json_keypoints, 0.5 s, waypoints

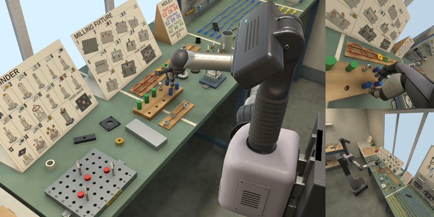R 444 -512 918, 1 0 -100, 50 -87 0, 26, tips 13 20 105, 20 58 106, 5 59 105, -8 34 55. Base. Camera 54 645 1819, 26 -72 -65, -94 -34 -1
{"arm": {"points": [443.6, -511.4, 1038.2, 432.9, -491.6, 918.1, 455.6, -531.5, 918.2], "thumb": [12.7, 20.1, 104.7], "index": [20.1, 58.4, 105.7], "middle": [5.0, 59.0, 104.9], "ring": [-8.3, 33.7, 55.0]}, "base": [0.0, 0.0, 0.000]}

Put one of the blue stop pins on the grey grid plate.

{"arm": {"points": [445.3, -510.9, 1003.2, 434.5, -491.0, 883.1, 457.3, -530.9, 883.3], "thumb": [12.8, 19.8, 104.8], "index": [20.1, 58.3, 105.7], "ring": [-8.3, 33.7, 55.1]}}
